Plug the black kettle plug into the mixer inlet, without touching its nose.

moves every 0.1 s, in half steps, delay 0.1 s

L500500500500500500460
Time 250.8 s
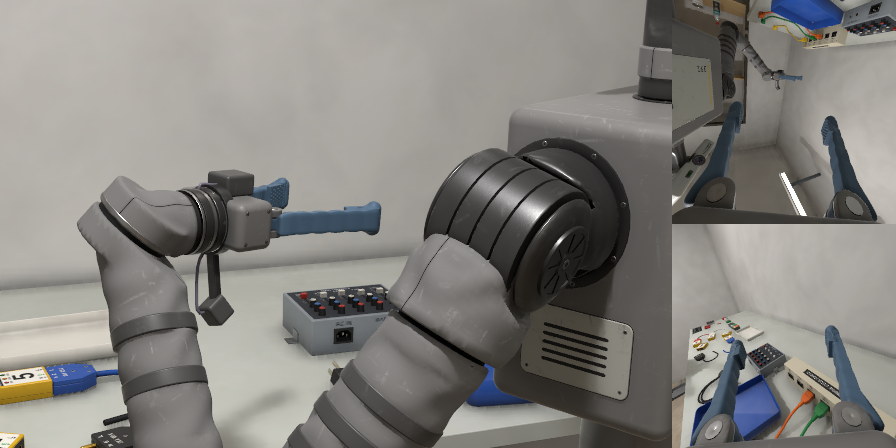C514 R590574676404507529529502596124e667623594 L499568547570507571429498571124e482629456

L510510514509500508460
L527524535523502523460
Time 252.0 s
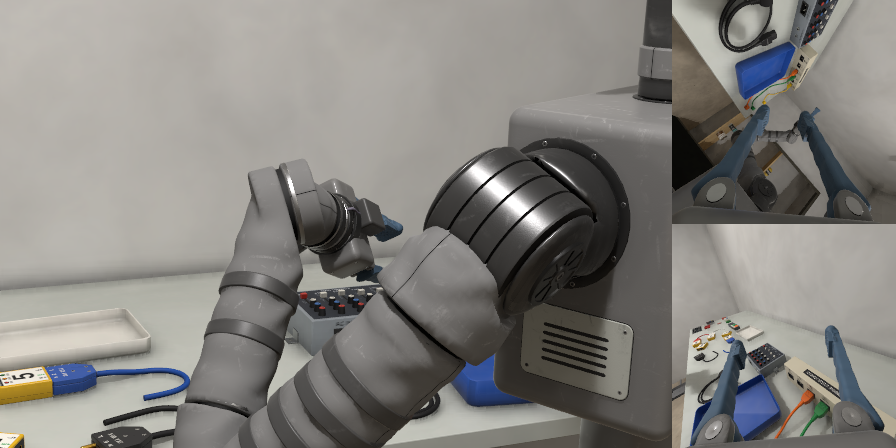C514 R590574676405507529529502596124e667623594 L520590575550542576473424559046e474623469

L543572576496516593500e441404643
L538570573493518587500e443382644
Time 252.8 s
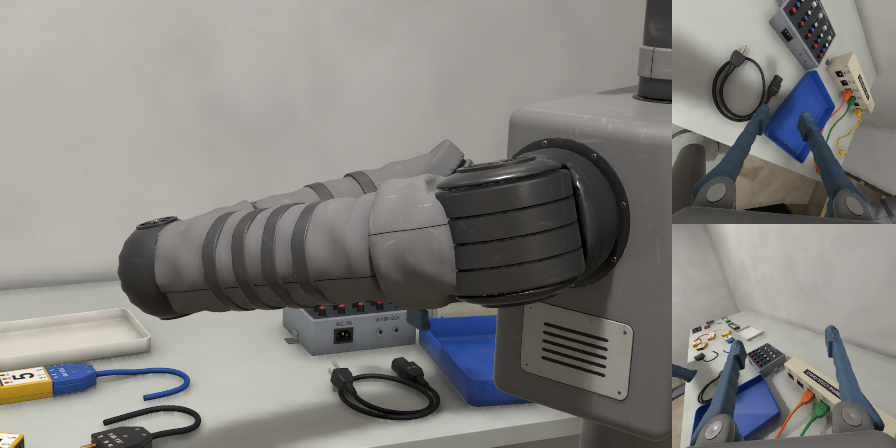C514 R590574676405507529529502596124e667623594 L534617601502579561564452560046e459578517

L496586560462534571500e618340633
L488576550468526556500e605398599
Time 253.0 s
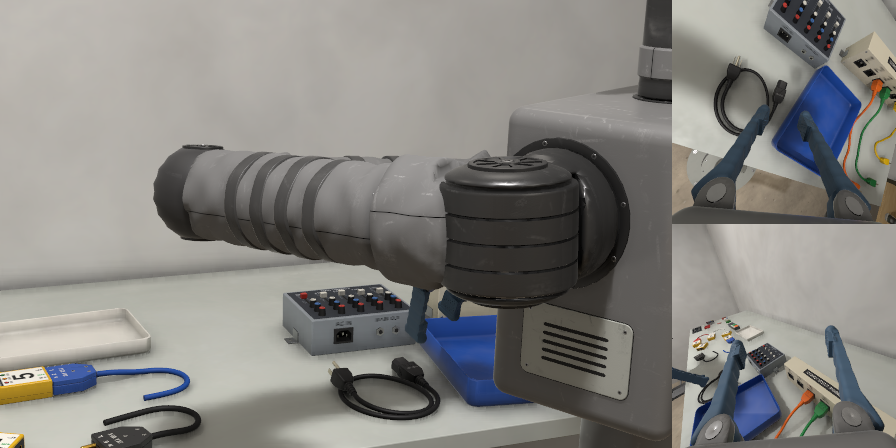C514 R590574676405507529529502596124e667623594 L534624607489584553578475557046e466562531

L488564540476520537500
L491542525487510520500
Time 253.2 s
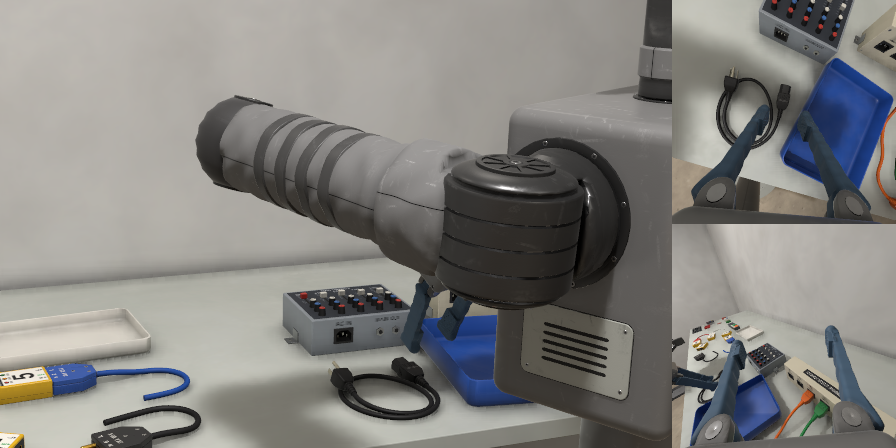C514 R590574676405507529529502596124e667623594 L533631611479586546585493552046e476551541

hold
hold
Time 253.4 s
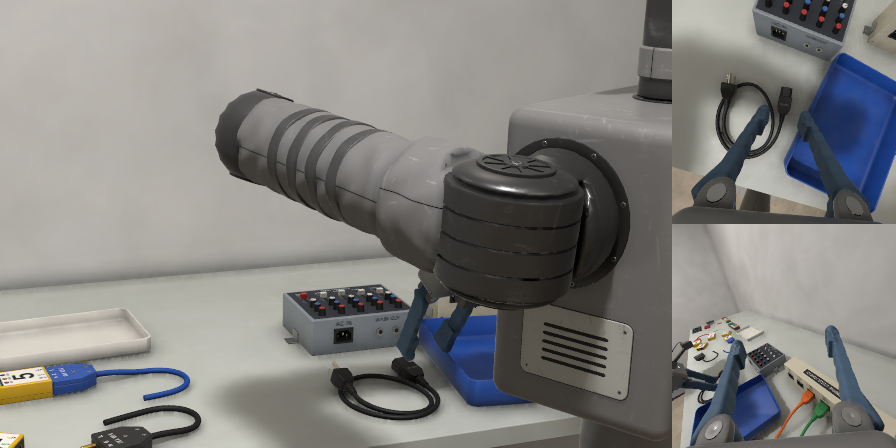C514 R590574676405507529529502596124e667623594 L533634613476587544586499550046e481550545

hold
hold
L496518509498500499492
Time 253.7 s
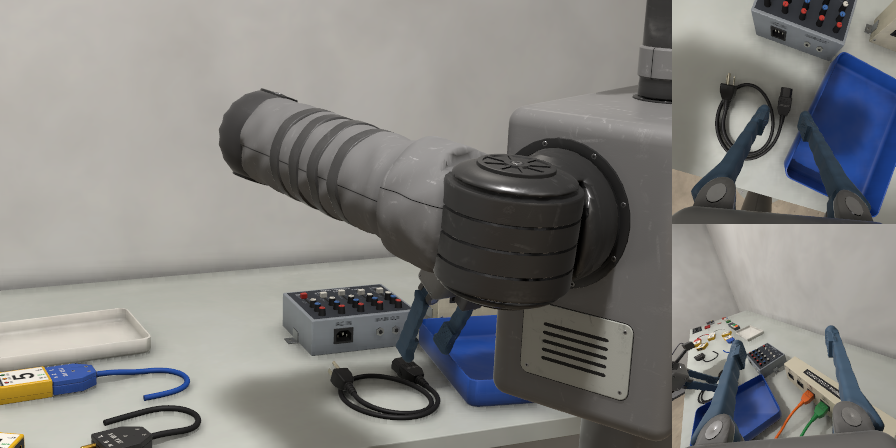C514 R590574676405507529529502596124e667623594 L533635613475587543587500550046e481550545

L489534519
L488546526498502499500
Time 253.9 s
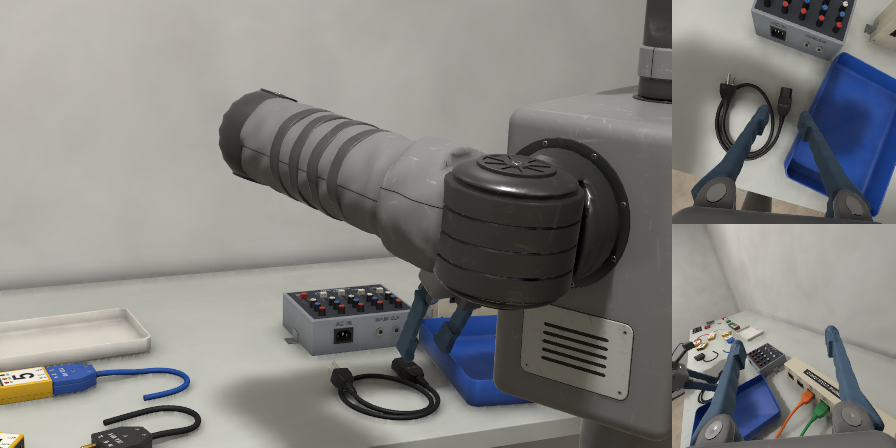C514 R590574676405507529529502596124e667623594 L533635614475587543587500550046e481550545

L488546526
L489540519
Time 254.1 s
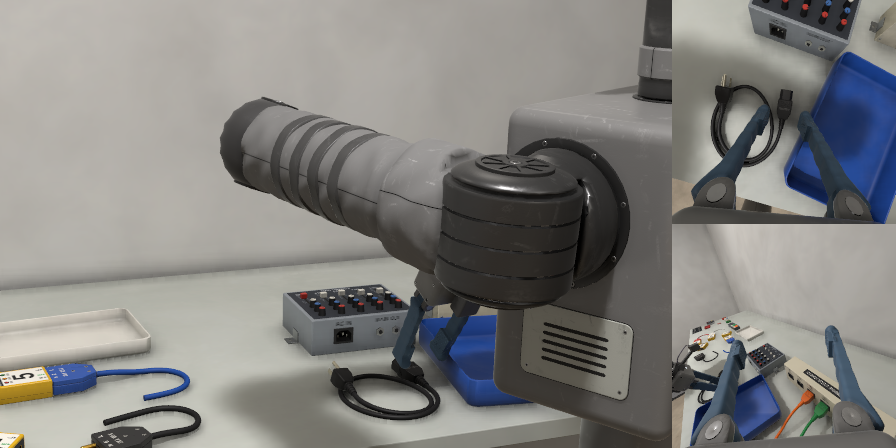C514 R590574676405507529529502596124e667623594 L531639616475587542587500550046e482553546

L492532516
hold
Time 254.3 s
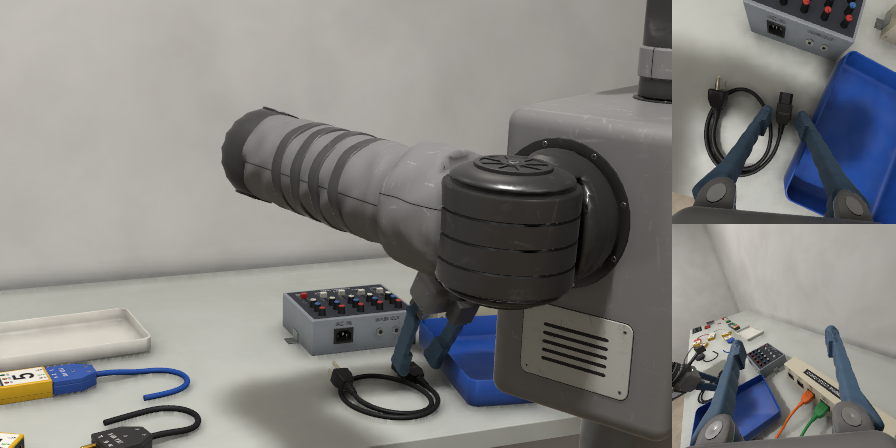C514 R590574676405507529529502596124e667623594 L530642618476587543587500549038e482555546

L497510505
hold
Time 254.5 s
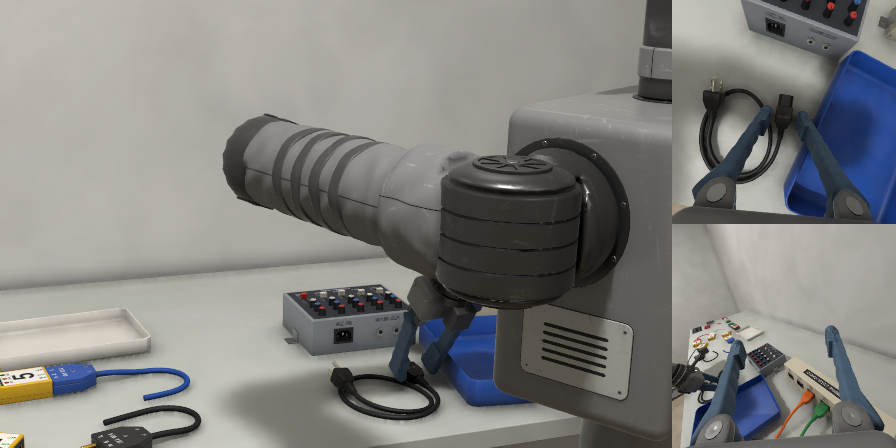C514 R590574676405507529529502596124e667623594 L530644619476587543587500549038e482557546

L500502500500500500462
hold
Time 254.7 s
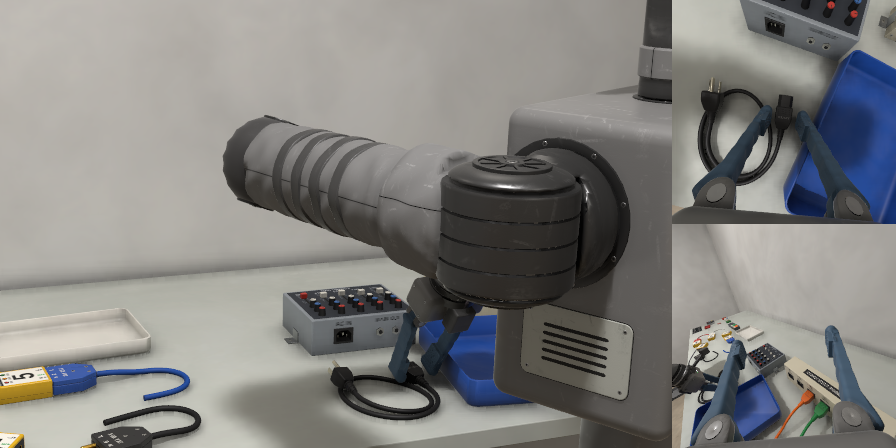C514 R590574676405507529529502596124e667623594 L530645619476587543587500549038e482557546

hold
hold
hold
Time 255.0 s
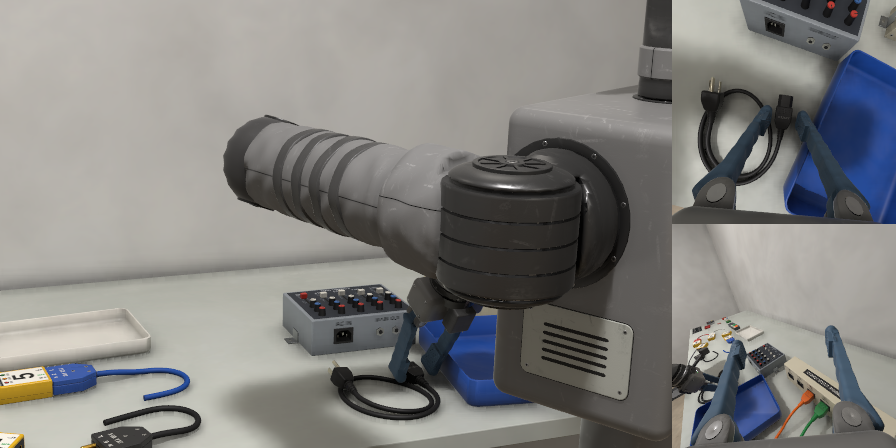C514 R590574676405507529529502596124e667623594 L530645619476587543587500549038e483557546

hold
hold
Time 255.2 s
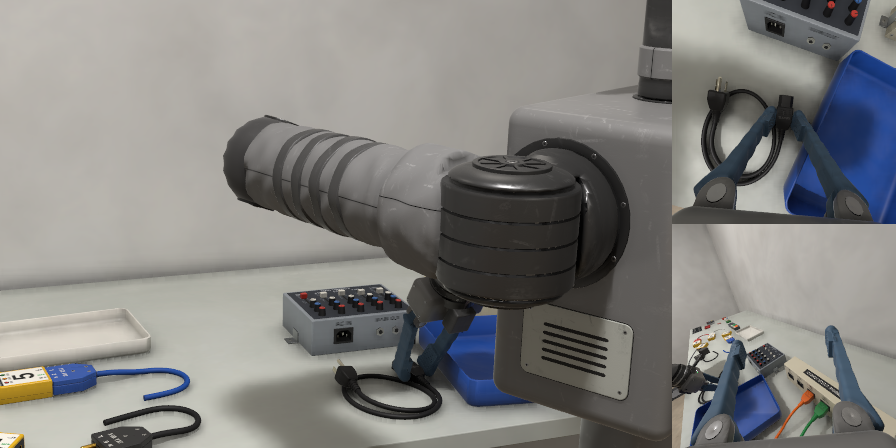C514 R590574676405507529529502596124e667623594 L530645619476587543587500549025e482557546

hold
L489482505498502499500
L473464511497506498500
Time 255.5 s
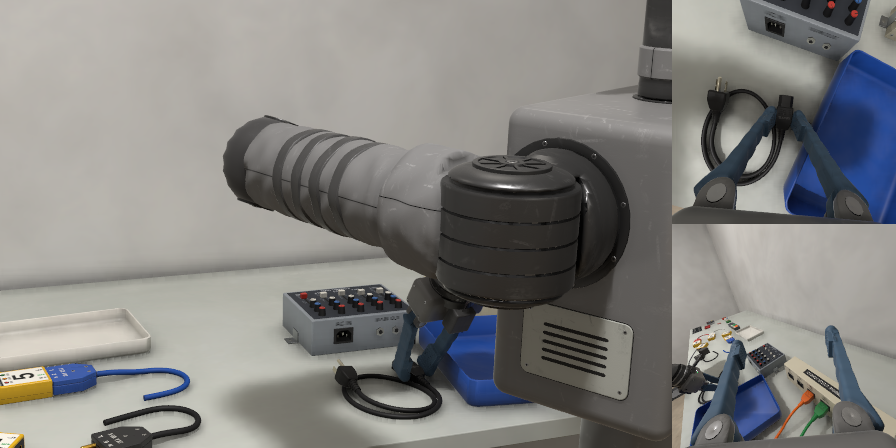C514 R590574676405507529529502596124e667623594 L530645619476587543587500549024e482557546

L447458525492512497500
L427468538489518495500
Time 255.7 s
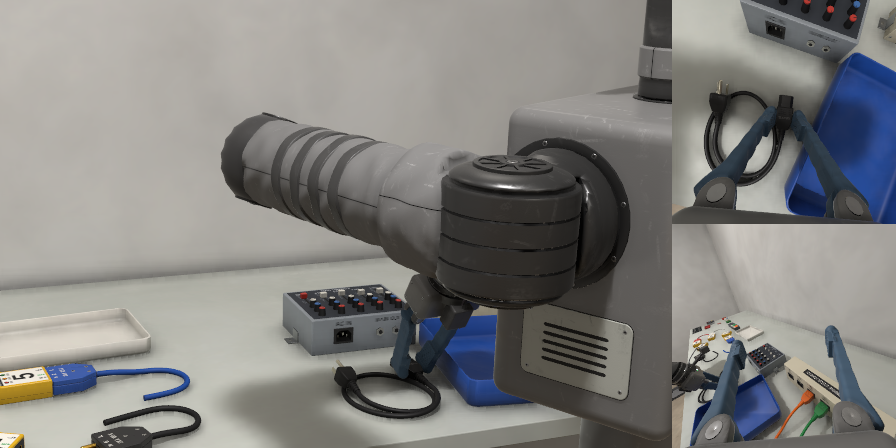C514 R590574676405507529529502596124e667623594 L529643619476587543588500548024e481556545

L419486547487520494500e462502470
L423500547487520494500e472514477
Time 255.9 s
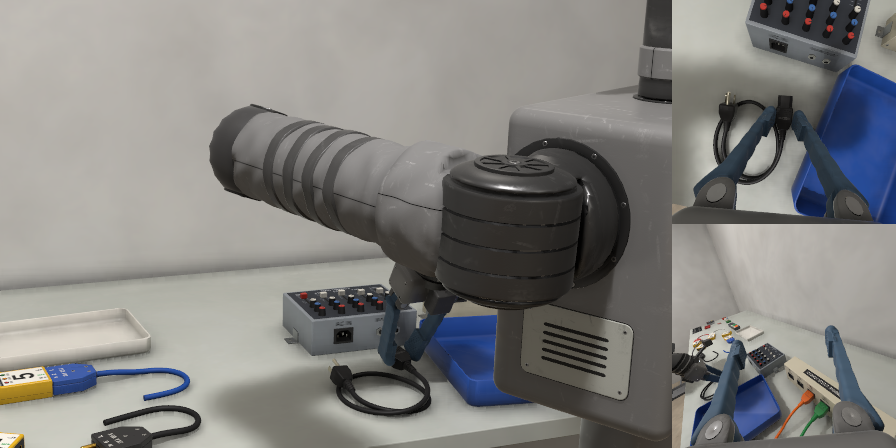C514 R590574676404507529529502596124e667623594 L523640622479589541590501544027e478553543

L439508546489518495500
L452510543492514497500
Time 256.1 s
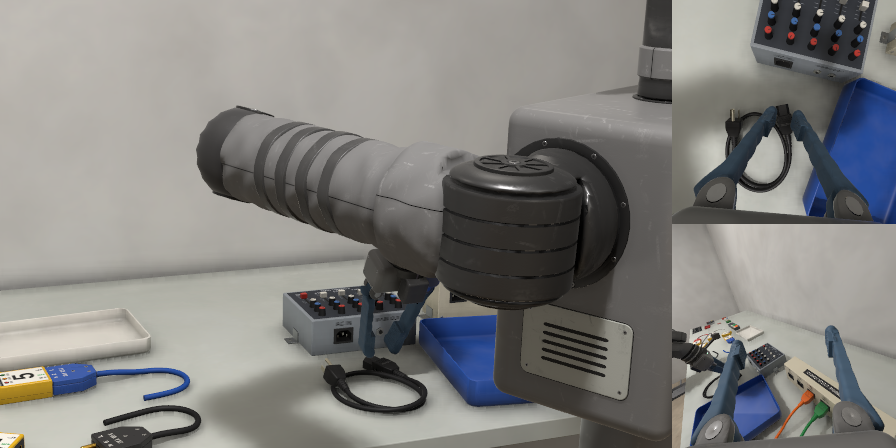C514 R590574676405507529529502596124e667623594 L517639626483591539592501539015e475554541

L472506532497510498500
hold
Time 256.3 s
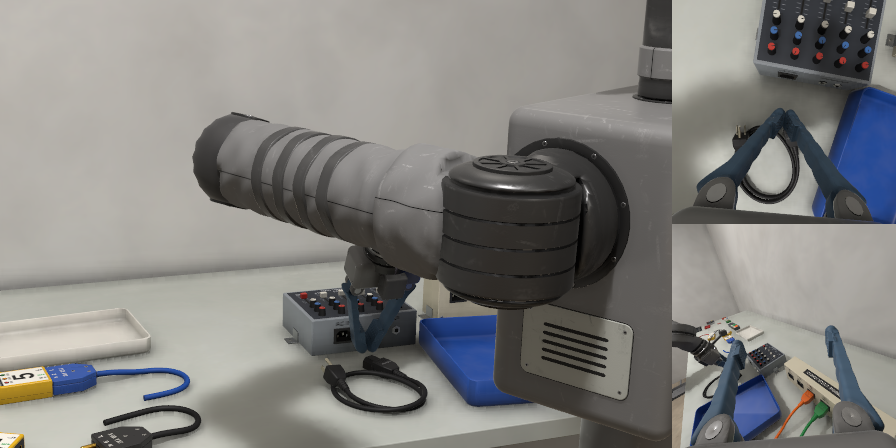C514 R590574676405507529529502596124e667623594 L512640629486592536594501535000e475556541

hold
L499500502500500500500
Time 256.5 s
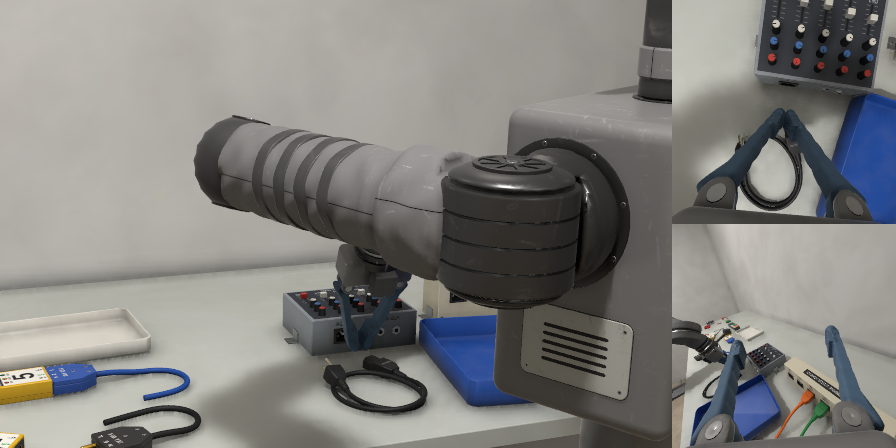C514 R590574676405507529529502596124e667623594 L511640631487592536594500533000e475556541

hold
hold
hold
